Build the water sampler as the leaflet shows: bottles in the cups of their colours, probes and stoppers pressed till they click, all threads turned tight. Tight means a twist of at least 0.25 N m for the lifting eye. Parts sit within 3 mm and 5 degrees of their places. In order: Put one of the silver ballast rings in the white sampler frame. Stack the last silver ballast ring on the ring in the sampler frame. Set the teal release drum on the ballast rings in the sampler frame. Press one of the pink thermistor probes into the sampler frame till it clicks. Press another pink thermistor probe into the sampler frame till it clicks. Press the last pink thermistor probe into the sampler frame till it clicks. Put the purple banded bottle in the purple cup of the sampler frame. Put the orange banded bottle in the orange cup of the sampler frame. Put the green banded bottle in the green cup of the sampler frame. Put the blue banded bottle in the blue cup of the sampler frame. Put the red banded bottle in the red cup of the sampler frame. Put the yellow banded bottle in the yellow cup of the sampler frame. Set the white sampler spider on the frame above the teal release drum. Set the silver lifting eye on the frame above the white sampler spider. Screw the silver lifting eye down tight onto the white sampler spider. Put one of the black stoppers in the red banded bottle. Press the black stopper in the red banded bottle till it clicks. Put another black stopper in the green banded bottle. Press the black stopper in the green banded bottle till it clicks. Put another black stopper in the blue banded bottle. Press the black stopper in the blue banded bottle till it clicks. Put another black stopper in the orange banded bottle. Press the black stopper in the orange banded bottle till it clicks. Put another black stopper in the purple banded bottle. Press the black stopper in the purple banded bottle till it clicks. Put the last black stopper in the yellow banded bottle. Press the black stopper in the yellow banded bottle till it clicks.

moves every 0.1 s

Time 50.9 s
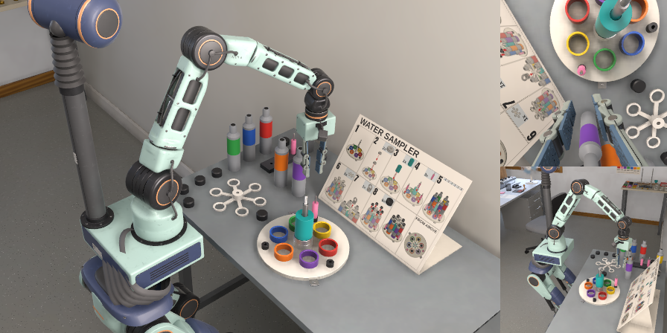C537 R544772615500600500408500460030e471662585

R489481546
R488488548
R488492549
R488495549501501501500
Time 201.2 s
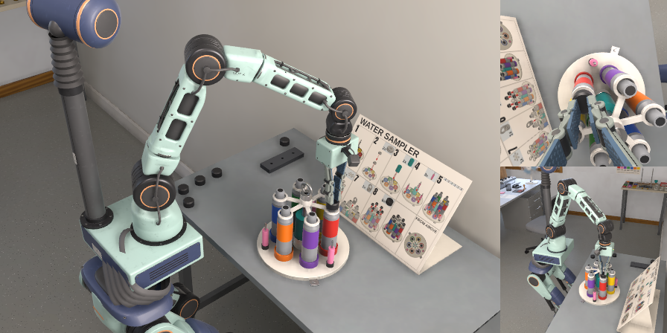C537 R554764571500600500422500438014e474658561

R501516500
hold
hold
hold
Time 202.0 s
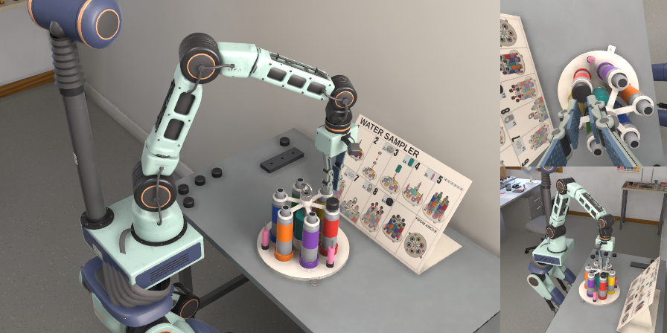C537 R553757572499600500423499436014e471657561

R480478523500496499540
R474488530500496500540
R469498536500495501536
R467506539500494501500
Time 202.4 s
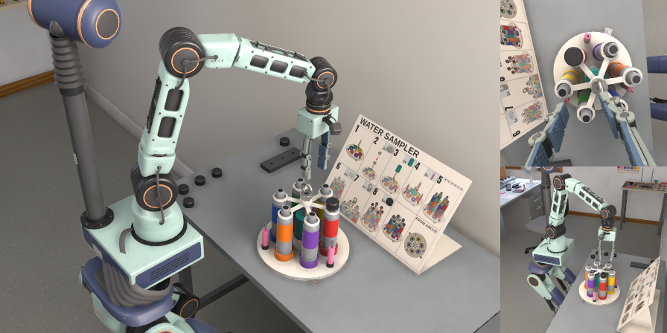C537 R542751584500600500427500431051e461654561

R467512539500494500500
R467515538500494500500
R467516537500493501500
R467517538501493501500
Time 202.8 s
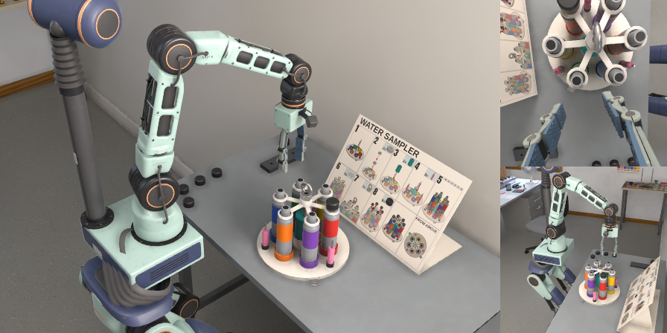C537 R525757603499600499435499424060e455652563

R467517538501493500500
R467517537501493500500
R467517538500493501500
R468517538500493501500
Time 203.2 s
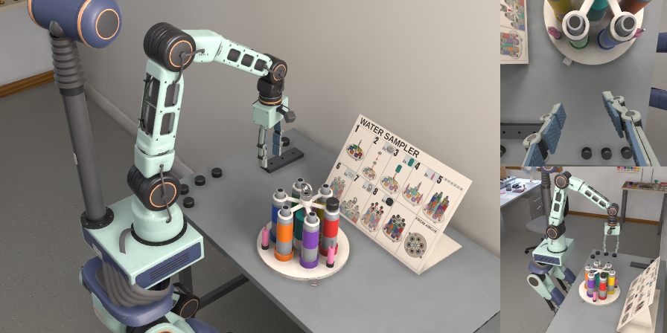C537 R511765619499600499444499417060e454652566

R467517538501492500500
R467516537501492500500
R467516537501493500500
R468516538501493501500
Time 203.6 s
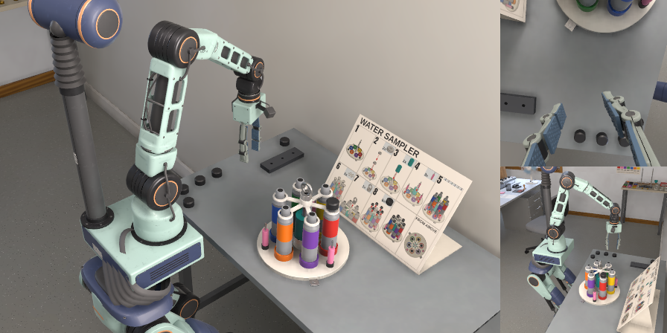C537 R498771633500600499452499412060e455654572

R467517538501493501500
R468518537500493500500
R468521537501493500500
R469524535501494500500
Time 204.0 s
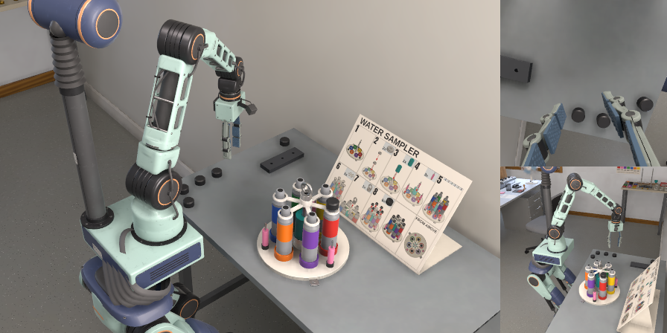C537 R482781651500600499463499407060e458657582

R471528533501494501500
R473533530501494501500
R480537524501495500500e510518531
R485538517501496500500
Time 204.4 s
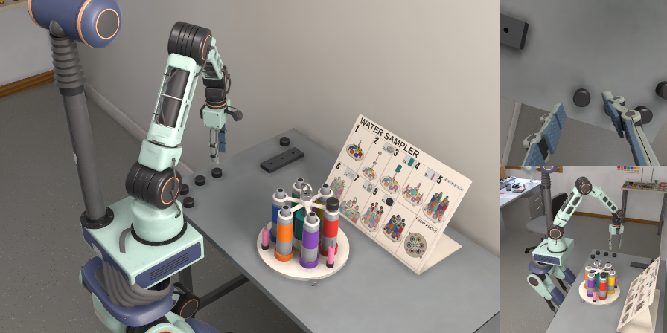C537 R471796662500600499471499404060e462665597

R492531509501497500500
R496523503
R499512501
R501504500
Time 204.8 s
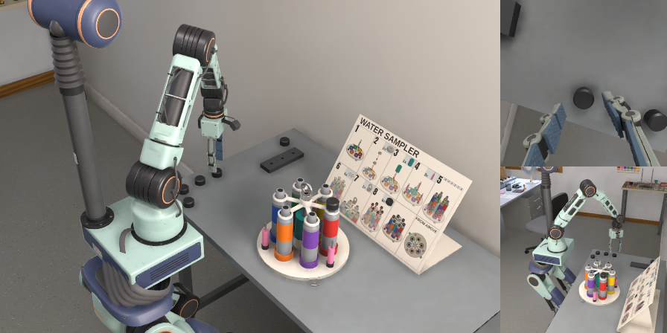C537 R469804664500600499473499404060e463670604

hold
hold
R500509500
R499518500
